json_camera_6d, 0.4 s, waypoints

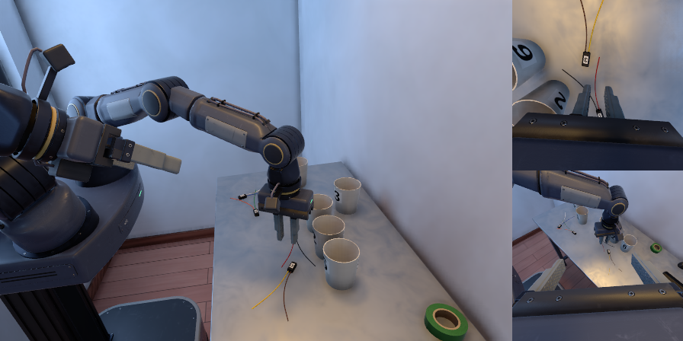R -159 -11 443, 61 24 76, 77 5 -64, 110. L 71 149 693, 9 88 47, -90 -13 41, 22. Camera 511, -9 -88 -46
{"right": {"position": [-0.159, -0.011, 0.443], "rotation": [0.191, -0.970, 0.152, 0.769, 0.052, -0.637], "gripper": 0.110}, "left": {"position": [0.071, 0.149, 0.693], "rotation": [-0.419, 0.460, -0.783, -0.904, -0.127, 0.409], "gripper": 0.022}}

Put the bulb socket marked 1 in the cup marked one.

{"right": {"position": [-0.159, -0.011, 0.443], "rotation": [0.190, -0.970, 0.153, 0.769, 0.051, -0.637], "gripper": 0.110}, "left": {"position": [0.076, 0.190, 0.712], "rotation": [-0.404, 0.463, -0.789, -0.911, -0.122, 0.394], "gripper": 0.022}}
